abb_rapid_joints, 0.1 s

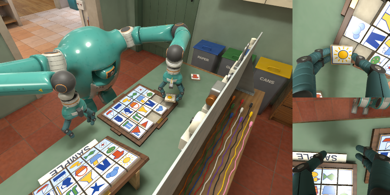R joints 133 98 -90 122 110 -90 -47, 421 -301 87, 0 0 -100, -14 99 0, 73, tips 0 -46 146, 12 44 147, -12 45 147. L joints 124 59 -77 94 -79 93 -87, 544 124 75, 5 1 -100, -86 -51 -4, 51, tips 0 34 145, 12 -34 147, -12 -34 147. Torso joints 363. Base. Camera 907 -423 657, -51 52 -68, 70 71 2
T_ROB_R: MoveAbsJ [133.2,97.9,-89.9,121.5,110.3,-90.3,-46.9], vmax, fine, tool0;
T_ROB_R: g_MoveTo 73.4;
T_ROB_R: Set_thumb [0.0,-46.0,145.7];
T_ROB_R: Set_index [11.5,44.5,146.7];
T_ROB_R: Set_middle [-11.5,44.5,146.9];
T_ROB_L: MoveAbsJ [124.2,59.1,-76.9,94.0,-78.9,92.8,-86.6], vmax, fine, tool0;
T_ROB_L: g_MoveTo 50.8;
T_ROB_L: Set_thumb [0.0,33.9,145.5];
T_ROB_L: Set_index [11.5,-34.1,146.7];
T_ROB_L: Set_middle [-11.5,-33.9,146.8];
Set_torso [362.6];
Set_base [0.0,0.0,0.0];

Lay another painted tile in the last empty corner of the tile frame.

T_ROB_R: g_MoveTo 73.8;
T_ROB_R: Set_thumb [0.0,-46.3,145.7];
T_ROB_R: Set_index [11.5,44.8,146.7];
T_ROB_R: Set_middle [-11.5,44.9,146.9];
T_ROB_L: MoveAbsJ [122.7,58.0,-75.8,95.9,-80.2,92.4,-100.4], vmax, fine, tool0;
T_ROB_L: g_MoveTo 36.3;
T_ROB_L: Set_thumb [0.0,26.0,143.9];
T_ROB_L: Set_index [11.5,-27.2,145.7];
T_ROB_L: Set_middle [-11.5,-27.0,145.8];
Set_base [0.0,-0.2,0.0];
